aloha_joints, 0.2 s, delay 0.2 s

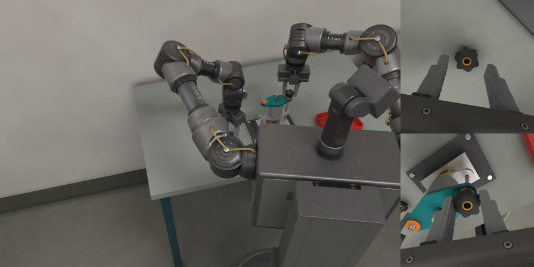R joints 119 -11 -113 74 -70 35 -7, 529 49 197, 0 0 -100, 3 -100 0, 32. L joints 110 36 -125 121 -62 2 126, 450 266 47, 0 0 -100, -70 -72 0, 48. Torso joints 684. Base. Camera -578 223 1172, 66 11 -74, 12 -99 -4
[1.912, 0.630, -2.185, 2.106, -1.082, 0.039, 2.198, 0.43, 2.074, -0.194, -1.970, 1.285, -1.228, 0.613, -0.118, 0.29, 0.684, 0.000, 0.000, 0.000]

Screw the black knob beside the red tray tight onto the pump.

[1.911, 0.630, -2.186, 2.103, -1.082, 0.039, 2.196, 0.43, 2.069, -0.196, -1.966, 1.277, -1.234, 0.611, 0.829, 0.20, 0.684, 0.000, 0.000, 0.000]
